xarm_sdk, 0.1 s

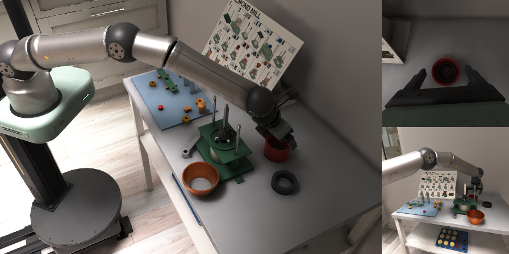R 820 138 85, 31 43 -85, 81 -58 0, 98. Camera 821 -591 806, -26 66 -71, 93 36 -1
arm.set_servo_cartesian([820.1, 138.4, 84.9, 179.8, -32.0, 54.4])
arm.set_gripper_position(760)

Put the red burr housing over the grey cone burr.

arm.set_servo_cartesian([820.1, 138.4, 82.4, 179.8, -32.0, 54.4])
